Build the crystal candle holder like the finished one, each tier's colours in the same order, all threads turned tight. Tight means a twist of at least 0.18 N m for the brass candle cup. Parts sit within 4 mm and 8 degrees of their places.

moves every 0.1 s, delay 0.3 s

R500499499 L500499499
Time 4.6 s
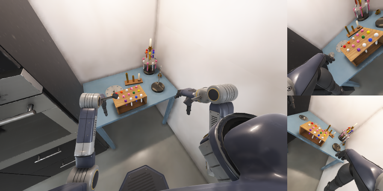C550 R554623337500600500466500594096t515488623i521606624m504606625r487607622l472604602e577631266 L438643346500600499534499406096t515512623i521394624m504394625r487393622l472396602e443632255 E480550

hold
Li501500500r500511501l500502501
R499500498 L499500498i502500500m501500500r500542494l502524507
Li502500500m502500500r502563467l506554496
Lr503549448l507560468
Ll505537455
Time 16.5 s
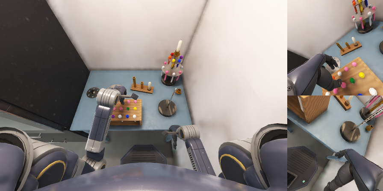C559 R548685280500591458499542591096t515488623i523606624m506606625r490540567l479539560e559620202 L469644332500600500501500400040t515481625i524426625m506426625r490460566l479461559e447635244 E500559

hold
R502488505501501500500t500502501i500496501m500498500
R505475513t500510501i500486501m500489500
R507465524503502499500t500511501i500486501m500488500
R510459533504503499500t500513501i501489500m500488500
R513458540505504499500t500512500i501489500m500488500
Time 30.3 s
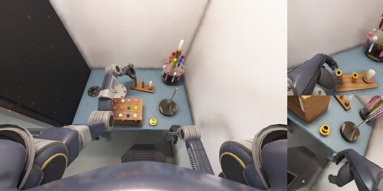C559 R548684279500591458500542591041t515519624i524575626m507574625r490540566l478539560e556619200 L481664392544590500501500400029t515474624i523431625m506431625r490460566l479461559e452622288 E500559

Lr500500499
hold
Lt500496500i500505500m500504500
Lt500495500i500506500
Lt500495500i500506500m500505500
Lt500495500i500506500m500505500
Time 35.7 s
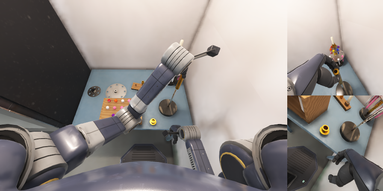C559 R548684280500591458500542591041t515519624i524575626m507574625r490540566l478539560e556619201 L548599340540592501501500400014t515468624i524440626m506438625r490457555l478458551e483612287 E500559

L499526499
L499536499
L498541499
L498542499
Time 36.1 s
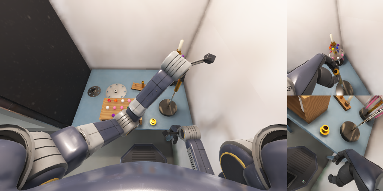C559 R548684280500591458500542591041t515519624i524575626m507574625r490540566l478539560e556619201 L548607340540592501501501400014t515468624i524440626m506438625r490457555l478458551e481616284 E500559

L499543499
L499543498
L499542498
L499542499
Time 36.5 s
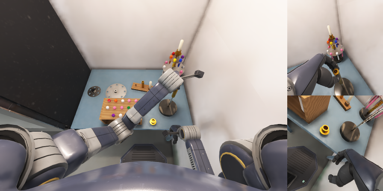C559 R548684280500591458500542591041t515519624i524575626m507574625r490540566l478539560e556619201 L548625340540592501500501400014t515468624i524440626m506438625r490457555l478458551e474623278 E500559

L499542499
L499542499
L499539499
L499534499
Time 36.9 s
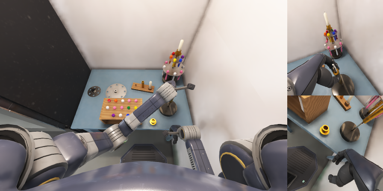C559 R548684280500591458500542591041t515519624i524575626m507574625r490540566l478539560e556619201 L548644340540592501500501400014t515468624i524440626m506438625r490457555l478458551e468628271 E500559

L499524498t503486496i498508497m500507497
L499515498
L499506499
hold
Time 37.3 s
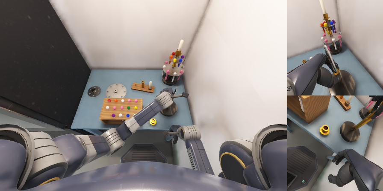C559 R548684280500591458500542591041t515519624i524575626m507574625r490540566l478539560e556619201 L548661340539592501500501400014t515468624i524440626m506438625r490457555l478458551e464630267 E500559

hold
L499499499500499500500t500493498i499504499m500503499
Lt499500500i500501500m500501500
L499499499500499500500t500501500i500499500m500498500
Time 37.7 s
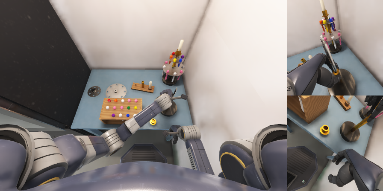C559 R548684280500591458500542591041t515519624i524575626m507574625r490540566l478539560e556619201 L548664340540592501500501400014t516468624i524440625m506439625r490457555l478458551e464630267 E500559

L499499499500498500500t500502500i500497500m500497500
Lt500503500i500496500m500496500
L499498499500499500500t500507500i500490500m500492500r500501502l500501501
L496490499500499500500t500511500i500488500m500490500r500504504l501503503
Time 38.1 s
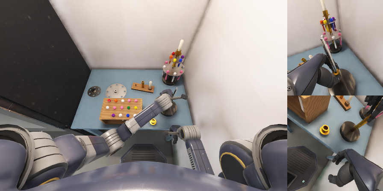C559 R548684280500591458500542591041t515519624i524575626m507574625r490540566l478539560e556619201 L548664340540592502502501400017t516470625i524439626m506437625r490457555l478458551e464630267 E500559

L490482499t499509500m500492500r500501505l500501504
L480481502r500501503l500501503
L470484506r500499505l501501505
L456493512
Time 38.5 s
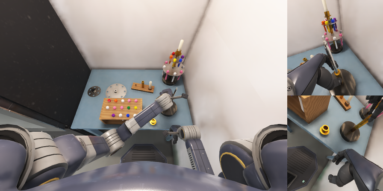C559 R548684280500591458500542591041t515519624i524575626m507574625r490540566l478539560e556619201 L547661340540592502504501400036t516479625i524427626m506428625r490460558l478460553e464630267 E500559

L443503518l501500504
L439509520500501499500r500500502
L439512521
L439514521r500501501
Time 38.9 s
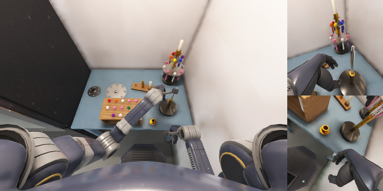C559 R548684280500591458500542591041t515519624i524575626m507574625r490540566l478539560e556619201 L531656344539592502504501400042t515482625i524425626m506425625r490459564l479461558e459632264 E500559

L440516521r500501501
L440517521
L440517521500501500500
L440518521
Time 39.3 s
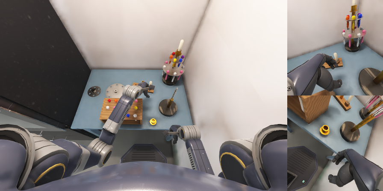C559 R548684280500591458500542591041t515519624i524575626m507574625r490540566l478539560e556619201 L505662353540591502503500400042t515482625i524425626m506425625r490459566l479461560e452634257 E500559

L441518522
L441519521501500500500
L441520521
L441521521500500500500
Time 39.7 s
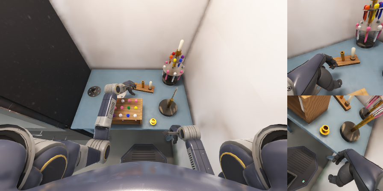C559 R548684280500591458500542591041t515519624i524575626m507574625r490540566l478539560e556619201 L479670363541591500502500400042t515482625i524425626m506425625r490460566l479461560e450634259 E500559

L442521521
L447521519
L455520516
L471518510
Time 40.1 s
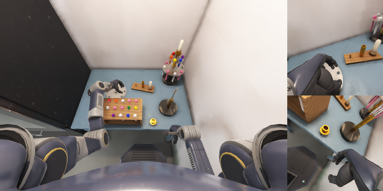C559 R548684280500591458500542591041t515519624i524575626m507574625r490540566l478539560e556619201 L453679372542591500501499400042t515482625i524425626m506425625r490460566l479461560e447632269 E500559

L485514505
L495508502
hold
L501499499
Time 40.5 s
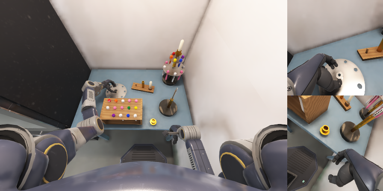C559 R548684279500591458500542591041t515519624i524575626m507574625r490540566l478539560e556619200 L437688379543590500501500400042t515482625i524425626m506425625r490460566l479461560e440626281 E500559

hold
hold
hold
hold
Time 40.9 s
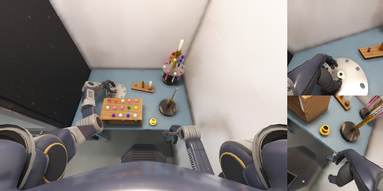C559 R548684279500591458500542591041t515519624i524575626m507574625r490540566l478539560e556619200 L436689379542591500501500400042t515482625i524425626m506425625r490460566l479461560e439625283 E500559

hold
hold
L501499499
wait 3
L505505499t500497499i500503499m500501500
L508511498t500492499i500505499m500503500r500500498l500500499
L507512498t500497500i500502500m500501500r499500500l500500499
L505509499t500494499i500503500m500503499r500500499l500500499
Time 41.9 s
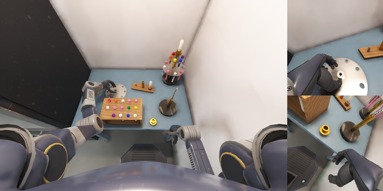C559 R548684279500591458500542591041t515519624i524575626m507574625r490540566l478539560e556619200 L436689379542591500501500400042t515482625i524425626m506425625r490460566l479461560e439625283 E500559

Lt500502500i500498500m501500500r500500501l500500501
L501500499
Lt500504501i500498500m500499501
hold
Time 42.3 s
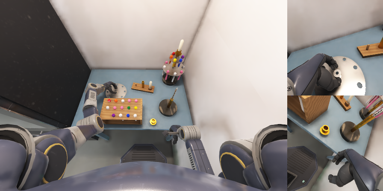C559 R548684279500591458500542591041t515519624i524575626m507574625r490540566l478539560e556619200 L439694379542591500501500400034t515477624i524429625m506427625r490460565l479461559e440625283 E500559

Lt500497500i500503500m500504500
Lt500494500i500504500m500505500
Li500504500m500505500
Lt500496500i500504500m500505500
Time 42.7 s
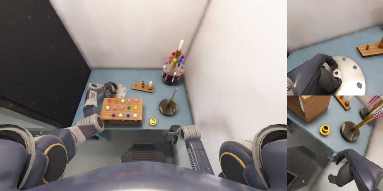C559 R548684279500591458500542591041t515519624i524575626m507574625r490540566l478539560e556619200 L439694379542591500501500400038t515480624i524427625m506427625r490460566l479461560e440625283 E500559

Lt500501500i500504500m500505500
Li500504500m500505500
Li500504500m500505500
L500500499i500504501m500500499
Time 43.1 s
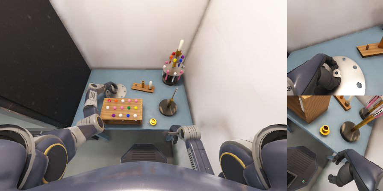C559 R548684280500591458500542591041t515519624i524575626m507574625r490540566l478539560e556619200 L439694379542591500501500400027t515475625i524433625m506434625r490460566l479461560e440625283 E500559

Li500504500m500499499
Li500506500
Lt500494499i499503499m500503500l500500499
Lt501487497i499505498m500506498r500500497l500500497
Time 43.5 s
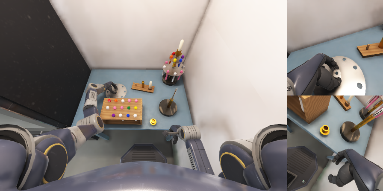C559 R548684279500591458500542591041t515519624i524575626m507574625r490540566l478539560e556619200 L439694379542591500501500400025t515477625i524437626m507436625r490460566l479461560e440625283 E500559

L500497499t501483496i499506497m499508497l501500497
L501487499t501485497m499506498r500500497
L503473499t502485497i499508498m500507498r500500497l501499497
L509456497500501500500t502483496i498509497m500508497
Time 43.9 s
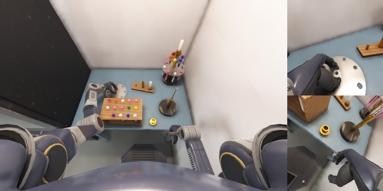C559 R548684279500591458500542591041t515519624i524575626m507574625r490540566l478539560e556619200 L439694379542591500501500400022t515475624i524438626m507438625r490460564l478461558e440625283 E500559

L517443494t503481495i498511497m500509496r500500497l500500498
L526439490500501499500t503480494m499510496r500500497l500500498
L534442487l500500498
L541447486500501500500r500499498l500499498
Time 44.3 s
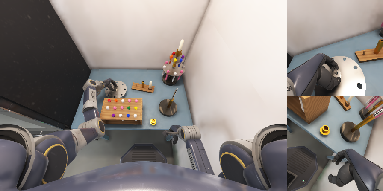C559 R548684279500591458500542591041t515519624i524575626m507574625r490540566l478539560e556619200 L442681378542591500501500400021t514474624i524438625m506438625r490460561l479460555e442627279 E500559

L544450485
L548454483500501499500
L550457482500502499500i498511496r500499499l500499499
L552460481
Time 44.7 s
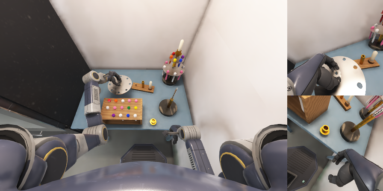C559 R548684279500591458500542591041t515519624i524575626m507574625r490540566l478539560e556619200 L457657373541591500500500400021t515474624i524439626m506438625r490459558l478459552e446630273 E500559

L553462481
L554464480r499499499
L555467479500501500500
L556470479500502500500
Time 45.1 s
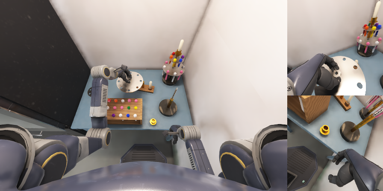C559 R548684279500591458500542591041t515519624i524575626m507574625r490540566l478539560e556619200 L479639365542591500499500400021t515474624i524439626m506438625r490458557l478458551e450631271 E500559

L557472479
L558474479
L558477478499501499500
L559481478
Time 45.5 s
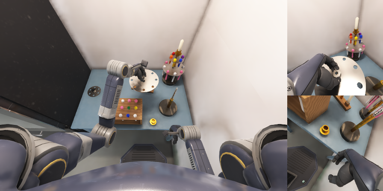C559 R548684280500591458500542591041t515519624i524575626m507574625r490540566l478539560e556619200 L503625357541591499498500400021t515474624i524439626m506438625r490458556l478458551e455629274 E500559

L560484478
L557492478500501500500
L550501481
L533511487
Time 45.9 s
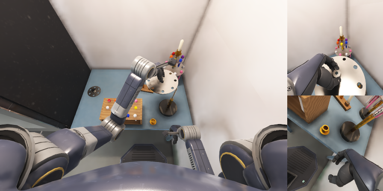C559 R548684280500591458500542591041t515519624i524575626m507574625r490540566l478539560e556619200 L529616347542591498497500400021t515474624i524439626m506438625r490458556l478458551e464625280 E500559

L515515493
L503511497
hold
hold
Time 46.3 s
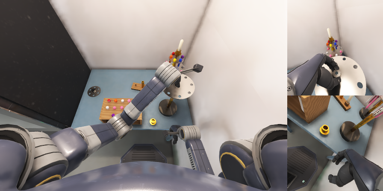C559 R548684280500591458500542591041t515519624i524575626m507574625r490540566l478539560e555619201 L548619341541591498496500400021t515474624i524439626m506438625r490458556l478458551e473621282 E500559

hold
hold
hold
hold
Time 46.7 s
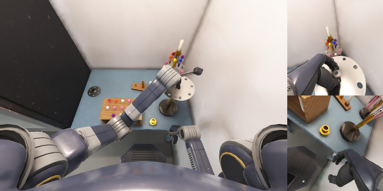C559 R548684280500591458500542591041t515519624i524575626m507574625r490540566l478539560e556619200 L548621341542591498496500400021t515474624i524439626m506438625r490458556l478458551e473622280 E500559

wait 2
L497499499
hold
L498498499
hold
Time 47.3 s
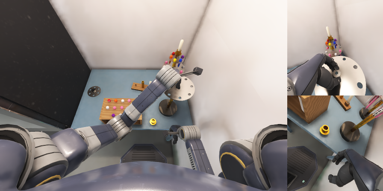C559 R548684280500591458500542591041t515519624i524575626m507574625r490540566l478539560e556619200 L548621341542591498496500400021t515474624i524439626m506438625r490458556l478458551e473622280 E500559

hold
L500502497501499503500
L501505496502498505500
L500508497501499504500
L499509498
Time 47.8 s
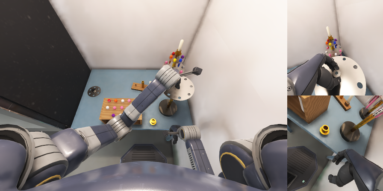C559 R548684280500591458500542591041t515519624i524575626m507574625r490540566l478539560e556619200 L548621341542591498496500400021t515474624i524439626m506438625r490458556l478458551e472622280 E500559

L499511499
L499513499
L499522499
L499532499
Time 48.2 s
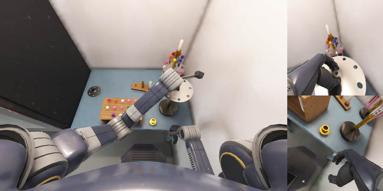C559 R548684280500591458500542591041t515519624i524575626m507574625r490540566l478539560e556619201 L548625340537593500498501400021t515474624i524439626m506438625r490458556l478458551e473622280 E500559

L499538499
L499540499
L499538498
L499533498
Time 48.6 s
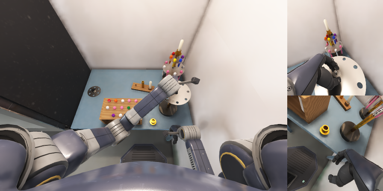C559 R548684280500591458500542591041t515519624i524575626m507574625r490540566l478539560e556619201 L548635340537593500498501400021t515474624i524439626m506438625r490458556l478458551e470625276 E500559

L499523499
L499513499
L499505499t501480494m500510495r500499499
hold
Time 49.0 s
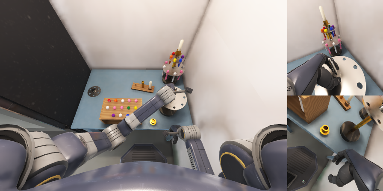C559 R548684280500591458500542591041t515519624i524575626m507574625r490540566l478539560e556619201 L548652340537593500498501400021t515474624i524439626m506438625r490458556l478458551e465629271 E500559

hold
hold
hold
hold
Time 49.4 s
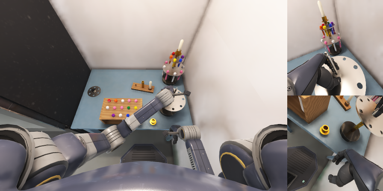C559 R548684280500591458500542591041t515519624i524575626m507574625r490540566l478539560e556619201 L548656340537593500498501400021t514474624i524439625m506438625r490457556l478458551e465629270 E500559

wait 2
L500499499t501490498i499505498m500505498
L500499499500501500500t501500500i500501500m500501500
Lt500501500i500498500m500498500
L499499499500501500500t500502500i500497500m500497500
L499499499500502500500t500503500i500496500m500496500
L498498499t500507500i500490500m500491500r500501502l500501501
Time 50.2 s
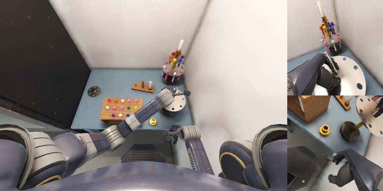C559 R548684280500591458500542591041t515519624i524575626m507574625r490540566l478539560e556619201 L548656340537593500497501400022t514475624i524438625m506438625r490457556l478458551e465629271 E500559

L496492499t501506500i500490500m500491500r500503503l500500503
L492486500t501502500r500502506l500501503
L484483507501501501500t501499500r500501504l501502506
L476486516501503503500
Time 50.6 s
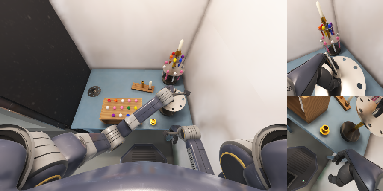C559 R548684280500591458500542591041t515519624i524575626m507574625r490540566l478539560e556619201 L548655340537593499495501400032t514479624i524433626m506432625r490457556l478459551e465629271 E500559

L467495527501504505500r500500502
L462503536501505507500r500500502l500500502e490497515
L460509541502507509500r500500502
L461512542502508510500r500500502
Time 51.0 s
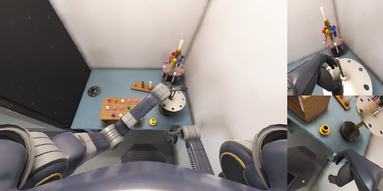C559 R548684280500591458500542591041t515519624i524575626m507574625r490540566l478539560e556619201 L542649344535594499493501400041t515481624i524426626m506426625r490460562l478461557e463629272 E500559

L462515540502508511500r500500502
L463517540503508511500r500500502
L463519539503507510500
L463520539502507510500
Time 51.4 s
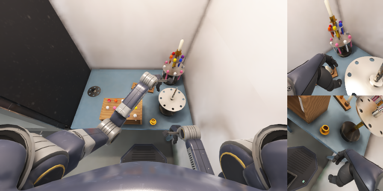C559 R548684280500591458500542591041t515519624i524575626m507574625r490540566l478539560e556619201 L525653361522597497483501402040t515481624i524426626m506426625r490460564l478461559e460627279 E500559

L467520536502506508500
L472519530502504506500
L481517520502502504500
L489514510501501502500
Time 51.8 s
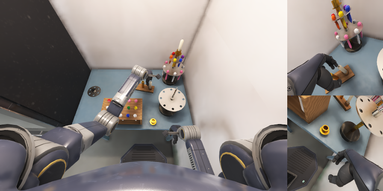C559 R548684280500591458500542591041t515519624i524575626m507574625r490540566l478539560e556619200 L508661379506600498471500404040t515481624i524426626m506426625r490460566l478461559e457622288 E500559

L495508503
hold
hold
hold
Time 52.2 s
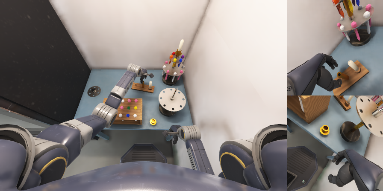C559 R548684279500591458500542591041t515519624i524575626m507574625r490540566l478539560e556619200 L499669388500600500467500406040t515481624i524426626m506426625r490460566l478461559e456618294 E500559

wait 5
L500500499
hold
hold
L500499499
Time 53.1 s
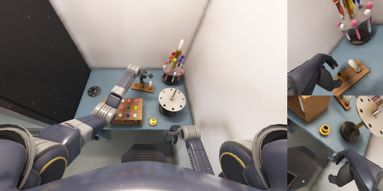C559 R548684279500591458500542591041t515519624i524575626m507574625r490540566l478539560e556619200 L499670389500600500467500406040t515481624i524426626m506426625r490460566l478461559e456618294 E500559

hold
L500501499t500495500i500505500m500504500
L500508498i500506500m500505500
L499516498t500498500i499501500m500501500
L499518498t501493499i499503499m500503499r500500499
L500514499t500498500i500501500m500502500r500500501
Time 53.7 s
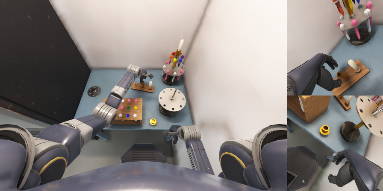C559 R548684279500591458500542591041t515519624i524575626m507574625r490540566l478539560e556619200 L499671389500600500467500406036t515478624i524428626m506428625r490460566l478461559e456617294 E500559

L500507499t500495499i500504499m500503499r500500499
Lt501490498i500506499m500505499r500500497l501500497
Lt500502500i500499500m500500501r500500501l501500500
Li500497501m500498501r500500501
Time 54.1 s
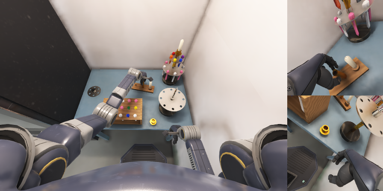C559 R548684279500591458500542591041t515519624i524575626m507574625r490540566l478539560e556619200 L499678388500600500467500406028t515474624i524431625m506431625r490460566l478461559e457617294 E500559

Lt499505501i500501501m500502501
Lt500502501i500504500m500505500
Li500505500m500505500
Li500505500m500505500
